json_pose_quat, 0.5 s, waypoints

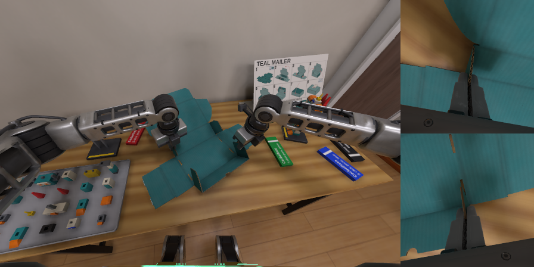R 439 -161 833, 14 10 -98, 56 -83 0, 2. L 438 112 828, 11 8 -99, 56 -83 0, 2. Base. Head 0 48. Camera 119 0 1262, 67 0 -74, 0 -100 0
{"right": {"position": [0.439, -0.161, 0.833], "rotation": [0.025, -0.952, -0.294, -0.084], "gripper": 0.002}, "left": {"position": [0.438, 0.112, 0.828], "rotation": [0.022, -0.953, -0.295, -0.064], "gripper": 0.002}, "base": [0.000, 0.000, 0.000], "head": [0.002, 0.838]}

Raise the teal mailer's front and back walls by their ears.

{"right": {"position": [0.460, -0.146, 0.824], "rotation": [-0.025, -0.953, -0.289, 0.087], "gripper": 0.001}, "left": {"position": [0.420, 0.099, 0.827], "rotation": [0.069, -0.932, -0.285, -0.215], "gripper": 0.000}}
